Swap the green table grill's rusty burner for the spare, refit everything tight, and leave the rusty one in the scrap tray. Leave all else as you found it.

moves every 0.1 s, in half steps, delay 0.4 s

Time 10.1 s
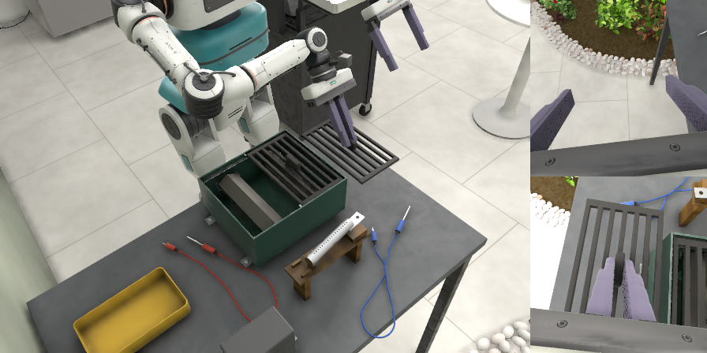C546 R541707470534582454420500440012e458648457 L587681528544575450426500433128e559663630

R506532506
R502514504
hold
hold
hold
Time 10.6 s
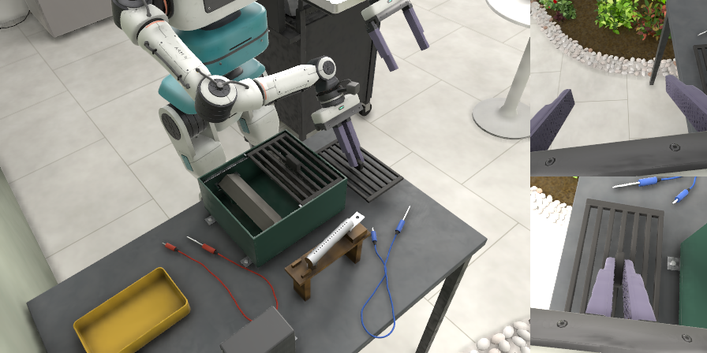C546 R546726473534582454420500440012e461657464 L587681528544575450426500433128e559663630

hold
R498494500
hold
R498494502
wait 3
R498502500498500498500
R498510500
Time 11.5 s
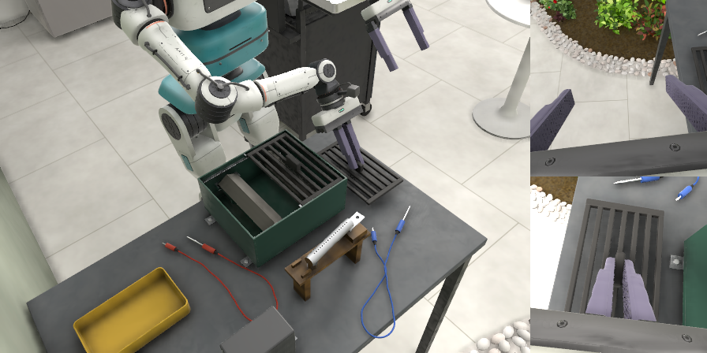C546 R546727473534582455420500440012e461657464 L587681528544575450426500433128e559663630

R500518502e504502504
R502518502e508498506
R500514502498500500500e508494504 Le496506500
R498512500500500500522e506492500
R500506498e504494498
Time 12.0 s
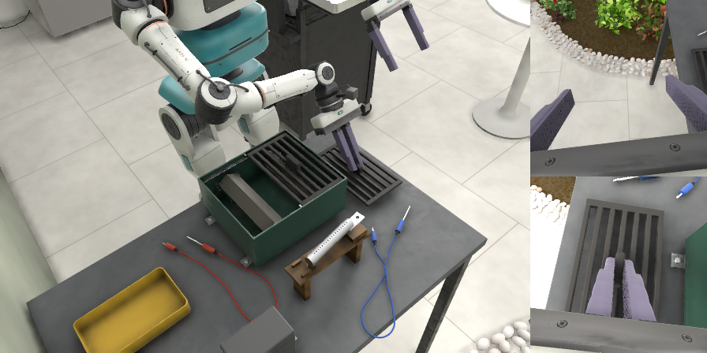C546 R546730473534582454420500440012e461658465 L587681528544575450426500433128e559663630

hold
hold
R498502502
hold
hold
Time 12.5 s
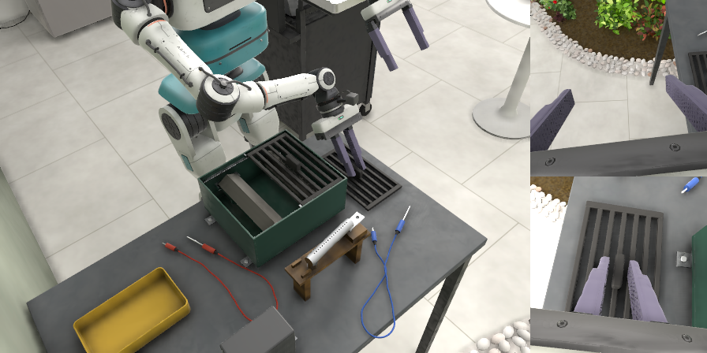C546 R546733473534582454420500440034e462657465 L586681529544574450425500433128e558664630

hold
R498488500
R496472500500500500540
R488450491498500500540
R477432487500500500540
R469418482500500500540
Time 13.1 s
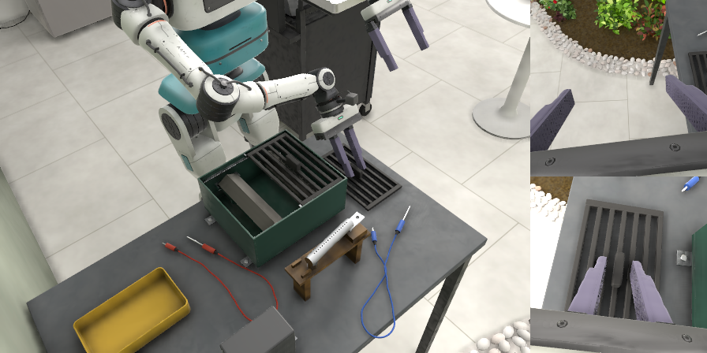C546 R546732473534582454420500440034e462657465 L586681528544575450425500433128e558664630

R465412480500500502530
R465412480
R461418478
R446438471
R432458462
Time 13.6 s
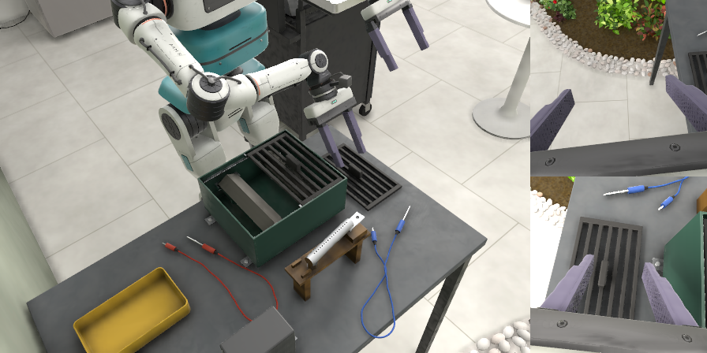C546 R539712469535582454420500440074e457648455 L586681528544574450425500433128e558664630

R422472455e424478458
R415482451e414478461
R413488451
R413492451
R411494451
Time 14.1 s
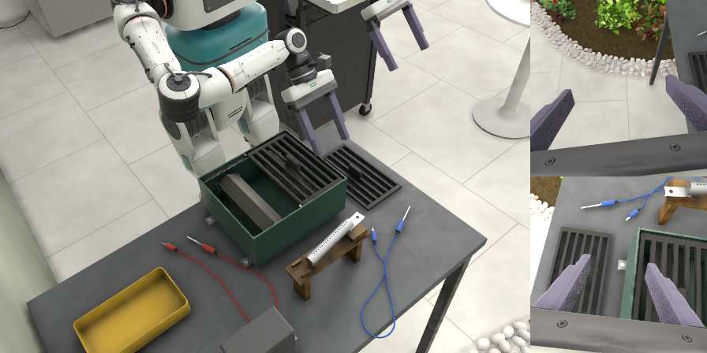C546 R523697460535582454420500440076e441640444 L586681528544574450425500433128e558664630

R411496451
R413494451
R413496451500500500500e381476509
R418504455
R428514460
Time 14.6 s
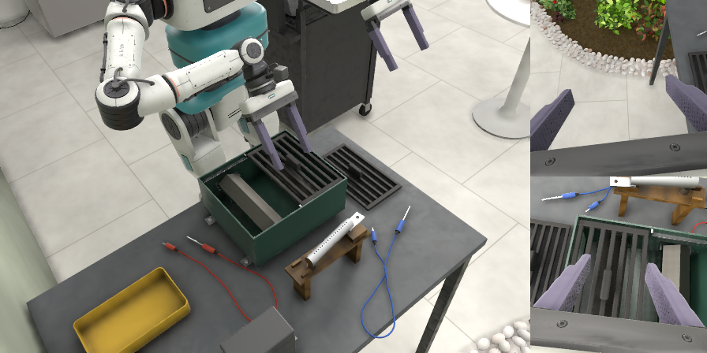C546 R498694447535582454420500440076e411636438 L586681528544574450425500433128e558664630

R450538471
R471556482
R486550491
R496534500
R500516500
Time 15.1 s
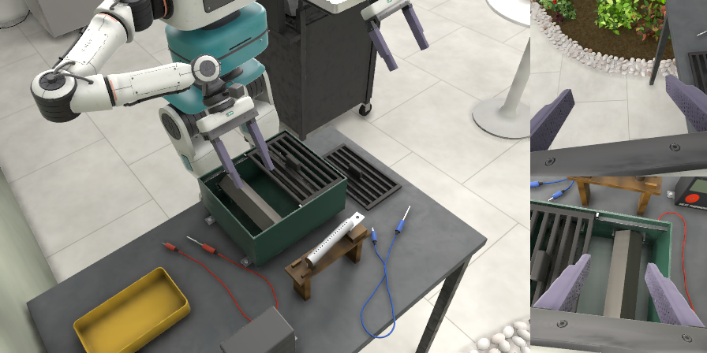C546 R478697436535582454421500439076e384633443 L586681529544574450425500433128e558664630

hold
hold
hold
hold
hold
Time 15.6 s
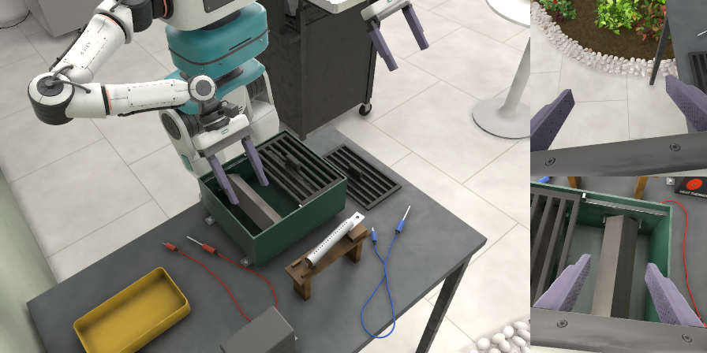C546 R476705434535582454420500440076e383635444 L586681529544574450425500433128e558664630

R502500500
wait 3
R500510500
R500522500
R500536500
R500544500
R500538500
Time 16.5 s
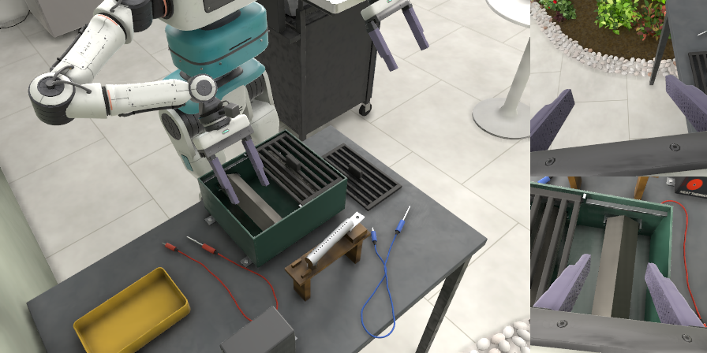C546 R477706434535582454420500440076e383636443 L586681529544574450425500433128e558664630

R500524500e508504498
R500512500
hold
hold
R498500502500500500460
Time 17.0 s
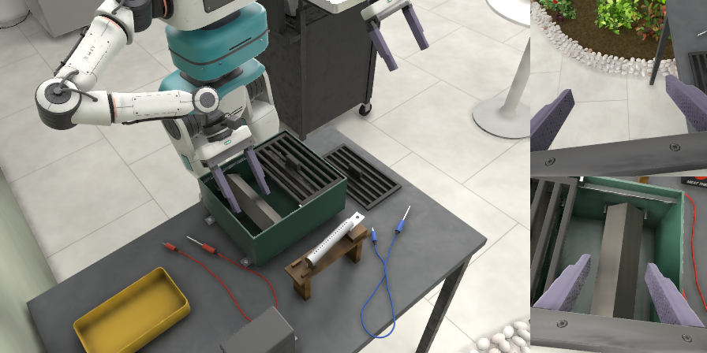C546 R477715435535582454420500440076e385639443 L586681528544575450425500433128e558664630

R498500500500500500460
R500500500500500500460
R500500500500500500460
R500500500500500500490
R500500500500500500490
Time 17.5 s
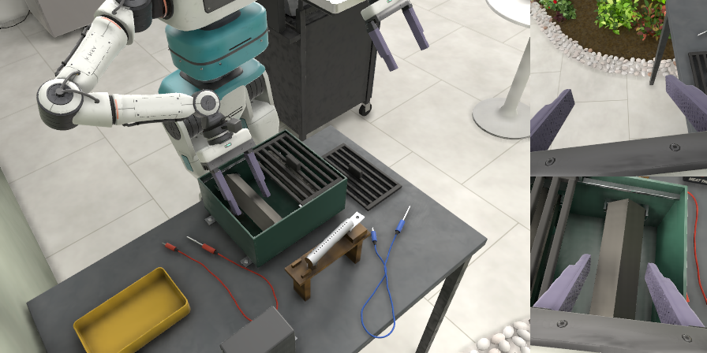C546 R477716435535582454420500440070e385639443 L586681529544574450425500433128e558664630

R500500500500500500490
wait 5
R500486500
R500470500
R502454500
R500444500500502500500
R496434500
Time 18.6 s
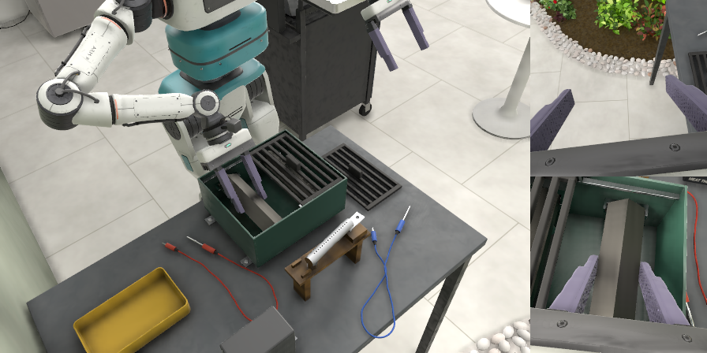C546 R477715435535582454420500440057e385639443 L586681528544575450426500433128e558664630

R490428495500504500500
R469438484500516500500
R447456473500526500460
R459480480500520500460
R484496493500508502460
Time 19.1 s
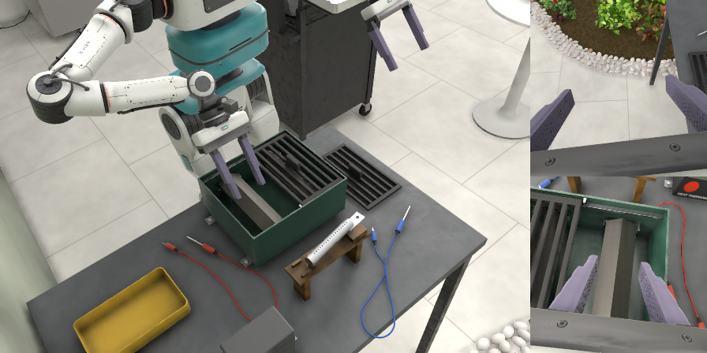C546 R476699434534582454419500441047e382633444 L586681528544574450425500433128e558664630

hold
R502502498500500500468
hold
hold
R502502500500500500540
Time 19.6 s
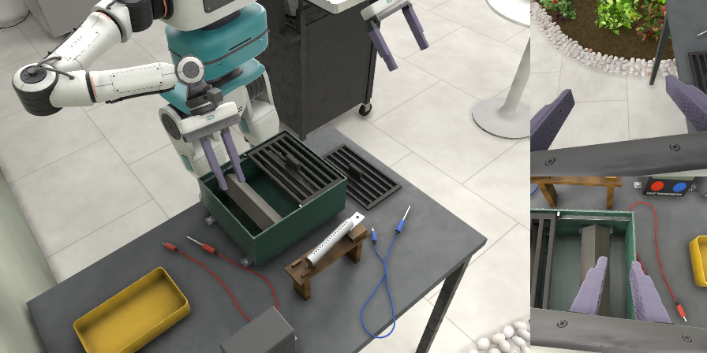C546 R468693431527582450412500452010e378631445 L587681529544575450426500433128e558664630

R508506504500496500540
R518514509500492500540
R531526516500484500540
R541536522500480500540
R531552518500484500540
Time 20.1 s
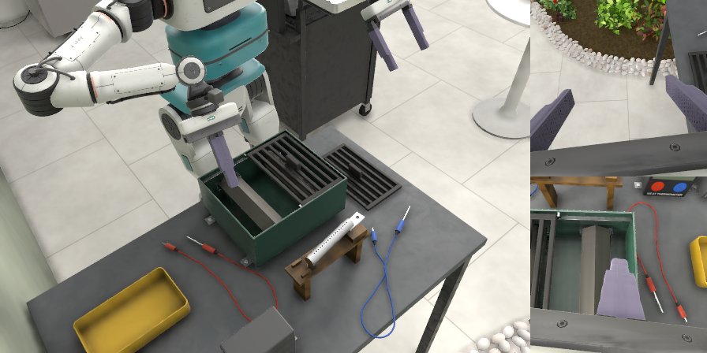C546 R469694431528582450413500451000e378631445 L586681529544574450426500433128e558664630

R516564509500492500532
R506568502
R502560500
R500544500
R500526502
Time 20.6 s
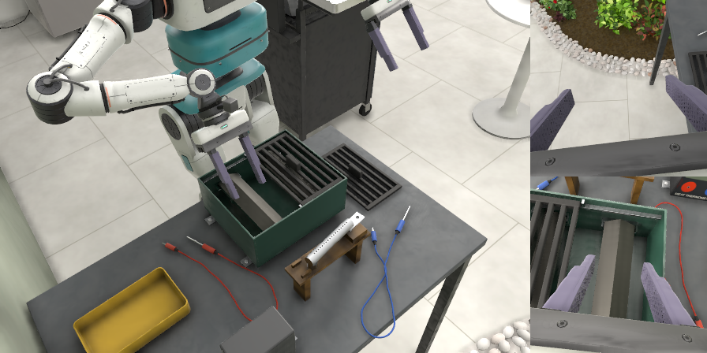C546 R476706435534582454420500440076e383636443 L586681529544575450426500433128e558664630

R498512502
hold
hold
R500500500500500500460
R500500500500500500460
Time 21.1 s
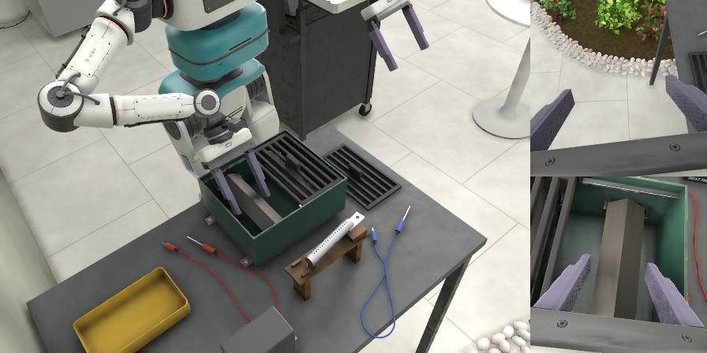C546 R477716435534582454420500440076e385641444 L586681528544574450426500433128e558664630

R500500500500500500460
hold
R500500500500500500460
R500500500500500500490
R500500500500500500490
R500500500500500500490
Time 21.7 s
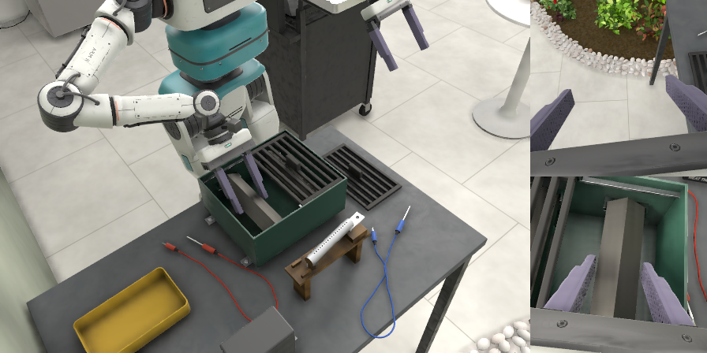C546 R477716435534582454420500440057e385641444 L586681529544575450426500433128e558664630

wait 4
R500488500
R500476500e498486498
R500464498e498482498
R500458500e496480498
R502456500
R500454498
R492444496500504500500
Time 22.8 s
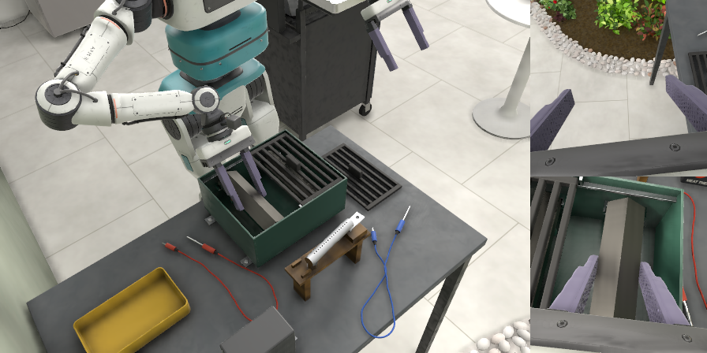C546 R476712435534582454420500440057e384638443 L586681529544574450426500433128e558664630

R482436491500510500500
R461448482500518500500
R440470470500528500500
R430494466500534500500
R426512464500536500500
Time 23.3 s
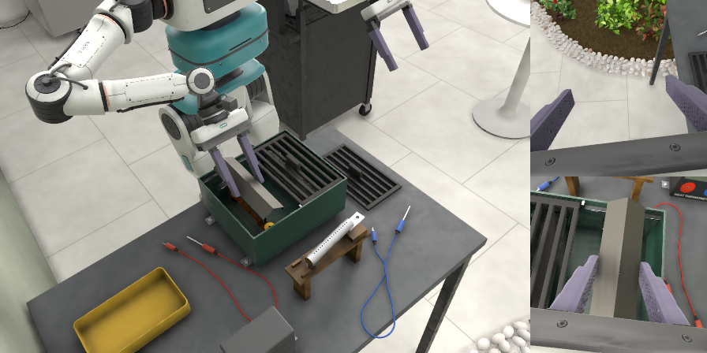C546 R475697434533582453418500443057e381633444 L586681528544574450425500433128e558664630

R424518464498536500500
R424520466498536500500
R424520466500538502500
R424520466500536502500
R426520466500536500500
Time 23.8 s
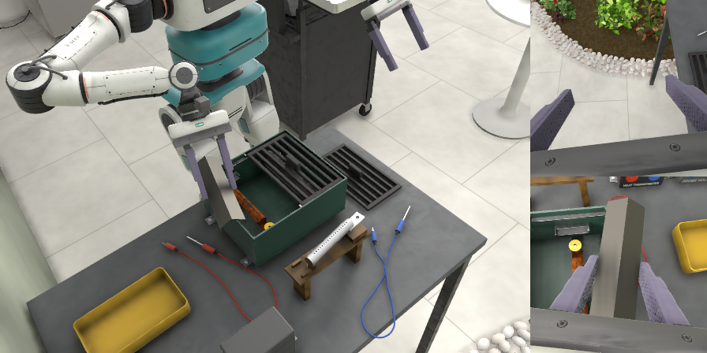C546 R456696425517582445404500471057e371630449 L586681528544574450425500433128e558664630

R424524468500536500500
R426532468500536500500
R426540468500536500500
R426544468500536500500
R426544470500536500500
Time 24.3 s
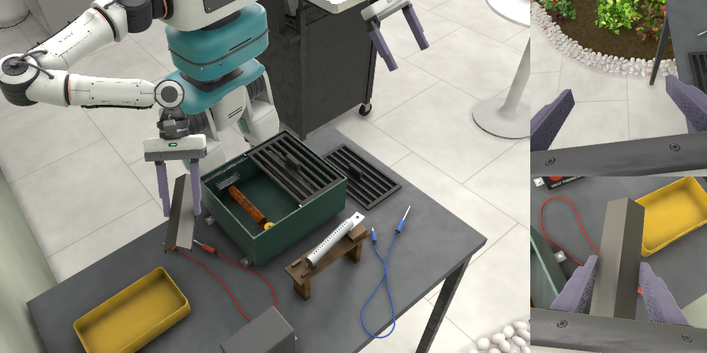C546 R434702415497582443400500506057e364629454 L586681529544574450425500433128e558664630

R426542470500536500500
R426542470500536500500
R426542470500534502500
R428544472500534502500
R431544474498534500500
